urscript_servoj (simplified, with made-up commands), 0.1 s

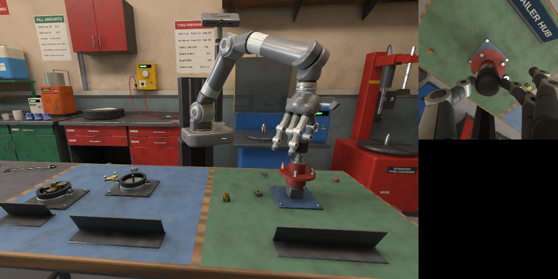R joints -24 29 -12 81 -18 84 64, 641 163 1068, 0 0 -100, 23 -97 0, 49, tips 0 -37 176, 30 94 176, 0 35 178, -30 97 176. Torso joints 731. Base. Camera 1141 -370 1261, -90 34 -26, 36 93 -1
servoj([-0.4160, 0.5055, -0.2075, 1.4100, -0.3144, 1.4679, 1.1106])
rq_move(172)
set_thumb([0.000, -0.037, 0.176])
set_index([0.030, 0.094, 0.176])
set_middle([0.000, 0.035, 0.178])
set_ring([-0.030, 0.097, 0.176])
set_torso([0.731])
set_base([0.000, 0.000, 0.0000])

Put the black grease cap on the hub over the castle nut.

servoj([-0.4177, 0.5088, -0.2080, 1.4050, -0.3179, 1.4728, 1.1112])
rq_move(197)
set_thumb([0.000, -0.027, 0.174])
set_middle([0.000, 0.020, 0.175])
set_ring([-0.030, 0.095, 0.177])
set_base([0.000, 0.000, 0.0002])
